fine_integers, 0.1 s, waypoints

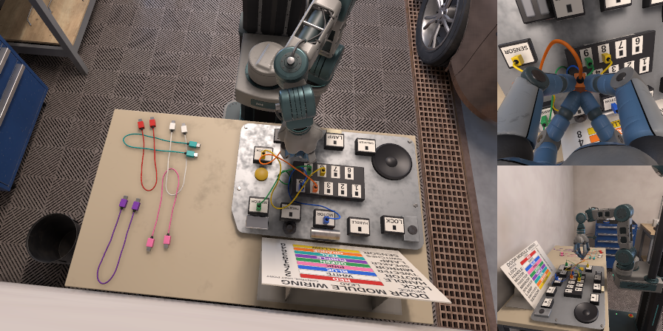R 412 120 196, -5 18 -98, 82 57 6, 9, tips 0 -19 156, 18 0 157, 0 9 152, -9 0 152. Base. Camera 830 6 1074, -38 -3 -93, -11 99 1
41220,11995,19636,-13869,-26657,-2107,900,0,-1857,15619,1834,0,15666,0,943,15224,-869,0,15235,0,0,0

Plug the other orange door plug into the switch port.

39024,13700,16459,-11806,-25873,-97,0,0,-63,14692,-894,0,14012,0,-728,14109,814,0,14142,7,1,-1
